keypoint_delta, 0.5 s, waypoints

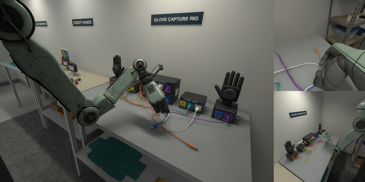R 156 375 625, 50 86 13, 8 10 -99, 6, tips 22 39 128, 24 75 131, 8 52 90, -13 48 80. Base. Camera 467, 0 40 92, 100 -1 0

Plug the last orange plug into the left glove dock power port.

R570559374492511449474509460t500498500i500500500m500499500r500500500 B500500500
